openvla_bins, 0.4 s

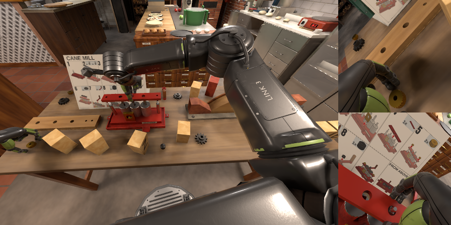R -178 -81 538, -3 66 75, -5 -75 66, 37, tips 14 20 124, 23 73 126, 6 73 125, -10 43 56, -22 42 51. L -652 150 534, -2 65 76, -19 74 -64, 46, tips 15 -16 124, 23 -76 126, 6 -77 125, -10 -40 66, -22 -39 60. Base. Camera 1317, 0 -66 -76

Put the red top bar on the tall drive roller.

127 133 133 128 130 130 60 128 128 128 128 128 128 128 128 128 128 128 128 128 128 128 128 128 128 127 128 130 120 128 127 128 128 128 128 128 128 128 128 128 128 128 128 128 128 128 128
